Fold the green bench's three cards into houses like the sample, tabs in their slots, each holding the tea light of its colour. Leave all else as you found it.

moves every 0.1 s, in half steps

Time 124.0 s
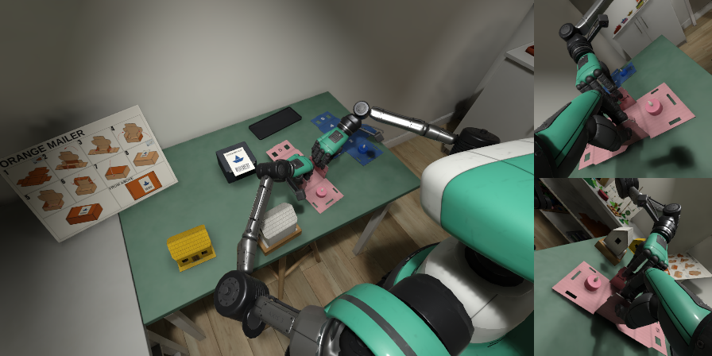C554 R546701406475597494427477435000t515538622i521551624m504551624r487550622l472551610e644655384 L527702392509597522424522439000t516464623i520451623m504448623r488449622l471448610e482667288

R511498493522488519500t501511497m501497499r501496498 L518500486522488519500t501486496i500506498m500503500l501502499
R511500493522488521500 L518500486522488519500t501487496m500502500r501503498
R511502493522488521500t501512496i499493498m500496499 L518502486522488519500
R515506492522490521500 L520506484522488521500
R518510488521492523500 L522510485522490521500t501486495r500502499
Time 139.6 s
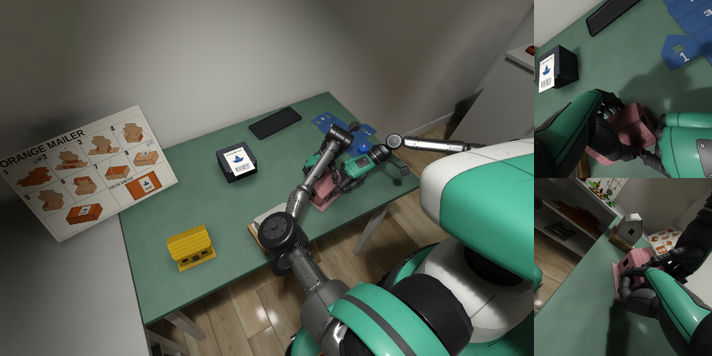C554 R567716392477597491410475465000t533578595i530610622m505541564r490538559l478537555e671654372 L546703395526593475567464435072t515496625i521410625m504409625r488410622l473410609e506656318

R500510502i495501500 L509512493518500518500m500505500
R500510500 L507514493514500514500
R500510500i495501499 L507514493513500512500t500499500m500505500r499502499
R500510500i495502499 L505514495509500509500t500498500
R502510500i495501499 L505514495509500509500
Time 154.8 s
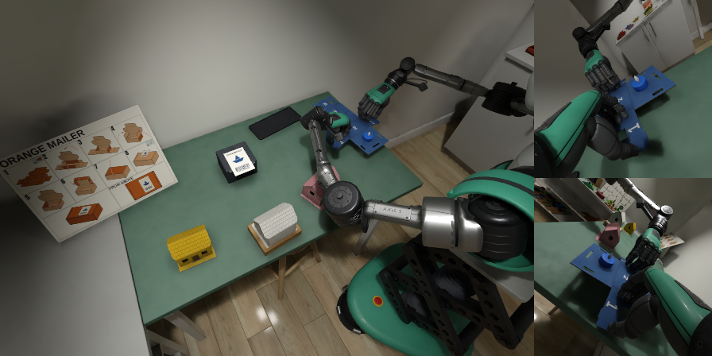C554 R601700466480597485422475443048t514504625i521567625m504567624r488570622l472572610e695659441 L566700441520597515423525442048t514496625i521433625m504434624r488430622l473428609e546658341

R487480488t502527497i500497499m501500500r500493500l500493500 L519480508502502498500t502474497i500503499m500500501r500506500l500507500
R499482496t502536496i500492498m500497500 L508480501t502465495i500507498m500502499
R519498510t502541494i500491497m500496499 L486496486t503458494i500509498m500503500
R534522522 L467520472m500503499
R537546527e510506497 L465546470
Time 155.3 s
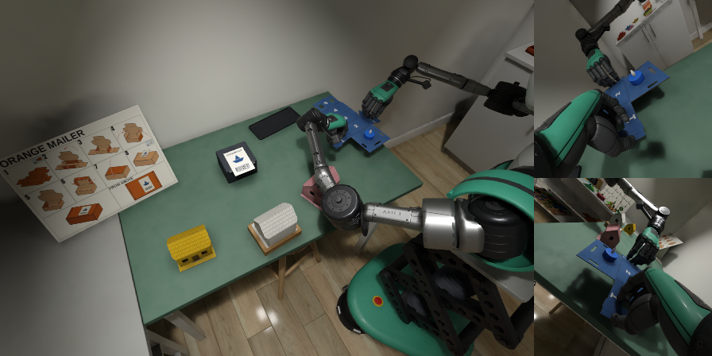C554 R606701469479597485422474443020t515525624i521558623m504563623r488563622l472565610e697658441 L562701438520597515422525442020t516474624i521441623m504437623r488436622l473435609e545658339

R530560522t501517496i500502501m500501501 L471558476t501483496i500499500m500499500
R519564512t500504499i500505502m500502501 L485562488t500496499i500496501m500498501
R504558502t500496501i500506502m500501500 L498556500t499504501i500494502m500500501
R482534486t499489503i500509502m500503501r500507500l500506500 L520534515t499512503i500491502m500496501r500494500l500494500
R465512473m500504501 L535512525
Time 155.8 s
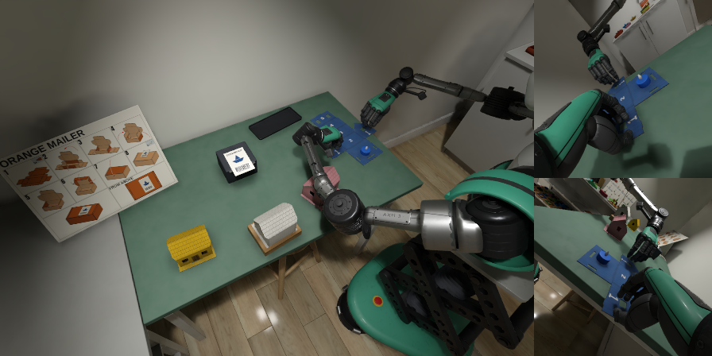C554 R606713469479596484422474443024t515528624i521566625m504567625r488566622l472568610e695662440 L561713438521597515422526443024t515472624i521434625m504433625r488433622l473432609e547663338

R472498478 L528498520
R489498491
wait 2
L500500500
hold
R506500503 L497498496
R513500510 L487496490
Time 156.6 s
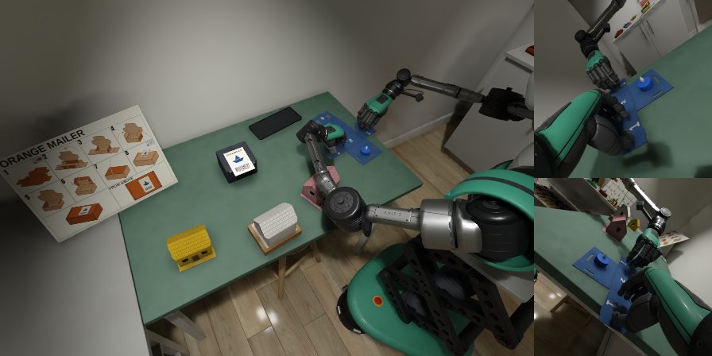C554 R604713467479597484422474442030t515524624i521569626m504569626r488570622l472571610e694663439 L563713439521597515422526443030t515476624i521431625m504431625r488430622l473429609e548663340

R518500514 L478494485e489490489
R518500514 L474492483
R515504510 L474492483
R507508505 L476496483
R498510498 L478498485
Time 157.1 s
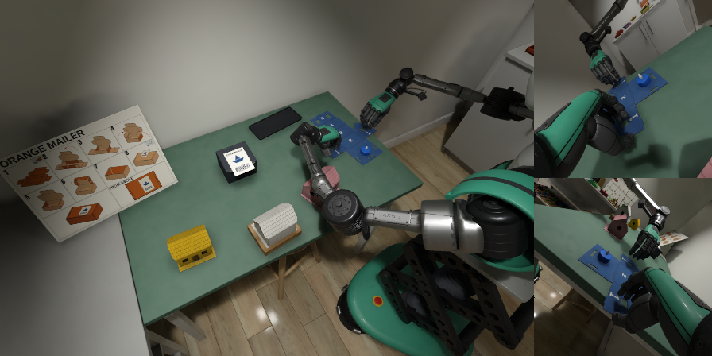C554 R608714470479597484422474443030t515524624i521569626m504569626r488570622l472571610e695662439 L557712435521597515422526443030t515476624i521431625m504431625r488430622l473429609e546661337

R489506491 L480500485
R482502486 L482502486
R478498483 L485506488
R476498481 L491510493
R478500481 L496514498
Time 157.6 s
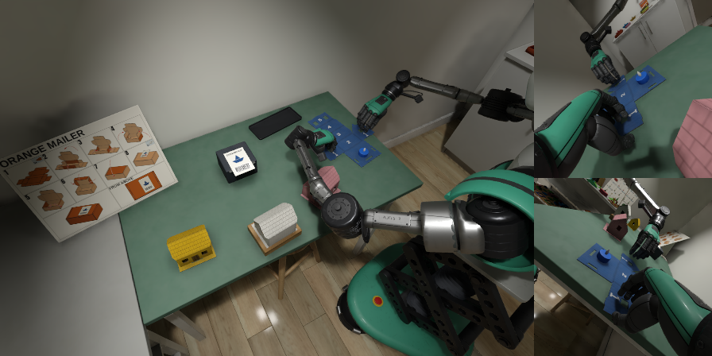C554 R603715467479597484422474443030t515524624i521569626m504569626r488570622l472571610e693663439 L553713432521597515422526443030t515476624i521431625m504431625r488430622l473429609e545662335

R478502483 L500514500
R482502486 L500512500
R483506488 L500508500
Rt500505499e498498502
Rt500503500
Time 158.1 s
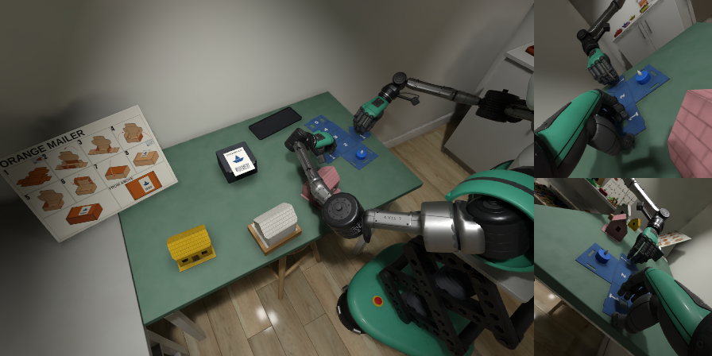C554 R599715464479597485422474442030t515524624i521569626m504569626r488570622l472571610e691663439 L553715432521597515422526443030t515475624i521431625m504431625r488430622l473429609e546663336

Rt500502500
hold
hold
R496504498 L506502501500498500500t499501500
R493502495500496500500 L512502499500496500500
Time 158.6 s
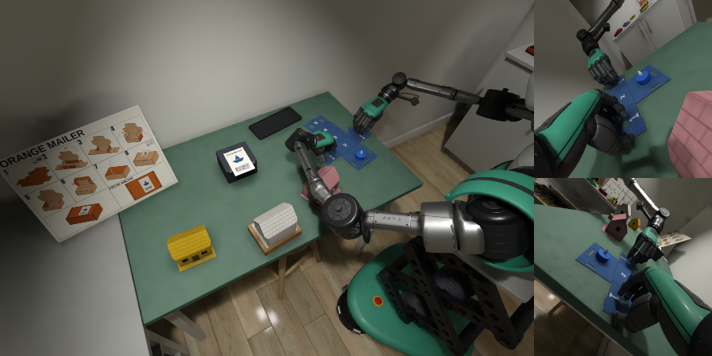C554 R599715464479597485422474442029t515525624i521569626m504569626r488570622l472571610e691663439 L554715432520597515423525442031t515476624i521431625m504431625r488430622l473429609e546663335

R491502495t500499500 L516500500500496500500
R491502495500496500500 L516502500500496498500
R493502495 L512502499t502497500
R494502497498498502500t499504500 Lt503494500
R496498500 L504500500t504493500
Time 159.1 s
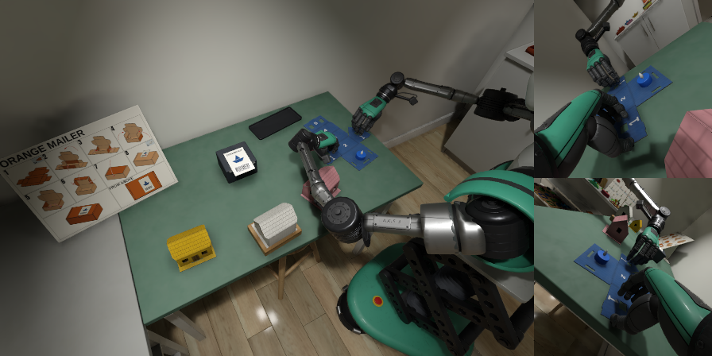C554 R598714463480597484424474441034t516520625i521569626m504569626r488570622l472571610e689663439 L556715432520597516424525440035t512481625i521431625m504431625r488430622l473429609e545663333

R498494500t499507499 L504494500t505492500
R498484500 L504484500t504491499
R498472498t500509498 L504472502t503490499
R495462493t500509498 L507462505t501489498e492482499
R493462491t500510498 L511462505500500500500t501489498
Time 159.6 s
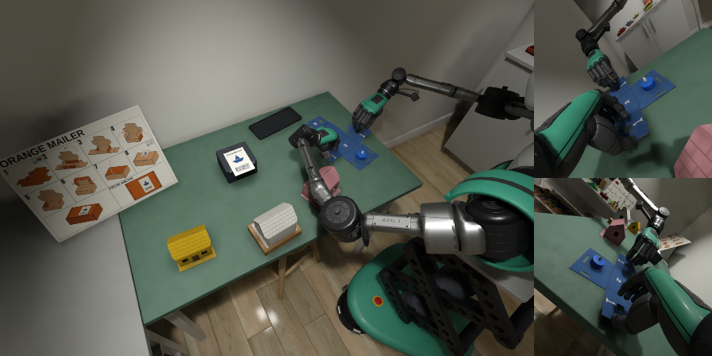C554 R597709463480597484424474441033t514521625i521569626m504569626r488570622l472571610e690662440 L556709432520597516424525440034t516479625i521431625m504431625r488430622l473429609e544661333

R493472493t500510498 L511474505t500489498
Rt501511498 L508490503t500489498
Lt501489498
Rt501510499 Lt501489498
R497498496 L506498503
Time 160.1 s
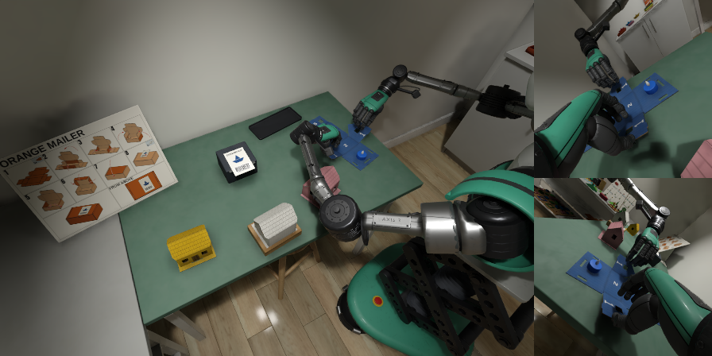C554 R597706463480597484424474441031t514523624i521569626m504569626r488570622l472571610e691661440 L556707433519597515424525440032t516477625i521431625m504431625r488430622l473429609e543660333

R489486491t502510499 L513484508t500488497
R482472486t502511498 L520470515
R478466481 L524466517
R478472481 L524474517
R482482486 L520484515
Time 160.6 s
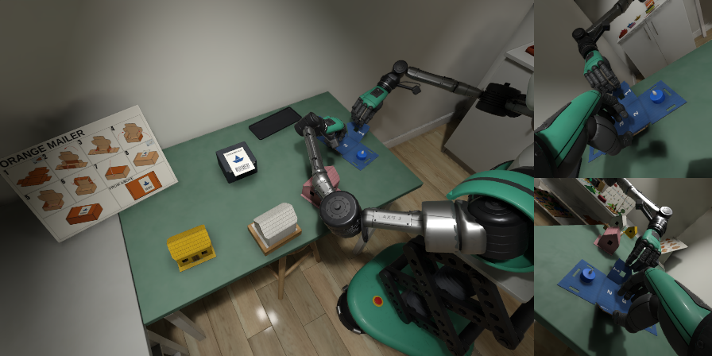C554 R593699460480597484424474441026t515528624i521569626m504569626r488570622l472571610e690659441 L560700436519597516424525440025t514470623i521431625m504431625r488430622l473429609e543658334

R487490490 L515490512
R496490498t501504499 L506490503t502498500
R507490505t501501500 L493488493t501501501
R528502522t501497501 L472502478t501504502
R544522534t500493502 L458522467t499507502
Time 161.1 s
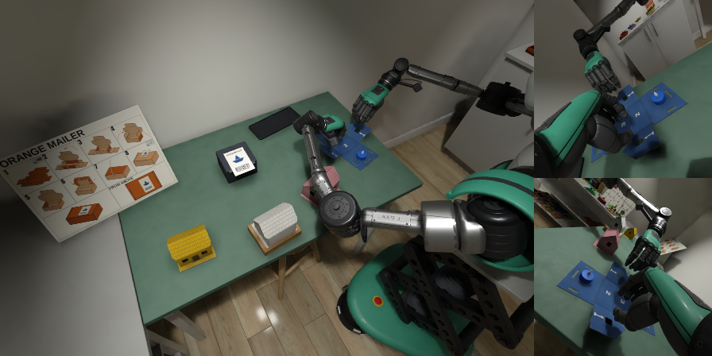C554 R595698462479597484424474441023t516531623i521569626m504569626r488570622l472571610e690658441 L558699434520597516424526440024t516470624i521431625m504431625r488430622l473429609e542657334

R546546534500500500500t499493501 L458548465t499507501
R535560527t499495501e507510495 L467560474
R518564514t499497500e497512494 L482564486
R502558502e489514493 L496556498
R480536483 L520534515
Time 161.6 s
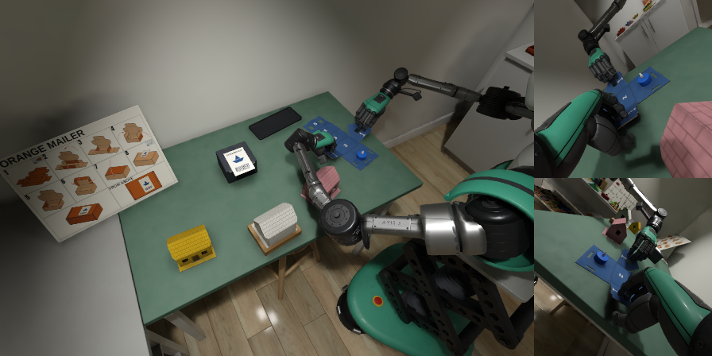C554 R601713466479596483424474440030t515524624i521569626m504569626r488570622l472571610e691662440 L553713429520597516424526440030t515476624i521431625m504431625r488430622l473429609e544662331

R465510473 L535510527e509502521
R472498478 L527498524e504496517
R489498489 L513498510
hold
R500498500
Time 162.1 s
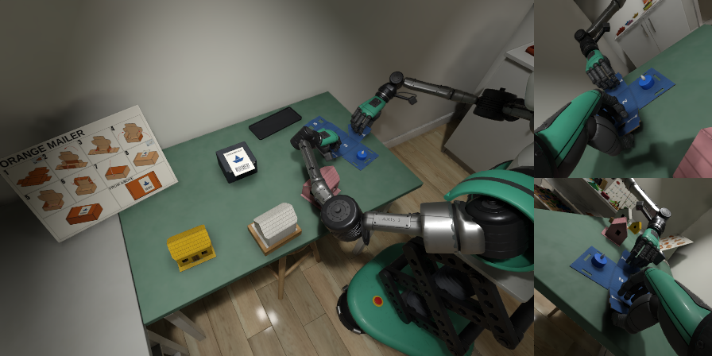C554 R596713462480597484424474440030t515524624i521569626m504569626r488570622l472571610e689663439 L557713433520597516424525440030t515476624i521431625m504431625r488430622l473429609e545662334

hold
hold
R494486497498498498500t500505500i500494500m500495500r500494500l500495500 L508488501498498498500t500495500i500504500m500505500r500505500l499505500
R487474492497496496500 L516476504494496497500
R481466488495494493500t500505500i500494500m500494500r500494500l500495500 L521466507492494497500i500504500m500505500r500506500l500505500
R480468483495494491500t500504500i500494500m500494500r500494500l500494500 L523466509490494497500t500496500i500504500m500505500r500506500l500505500
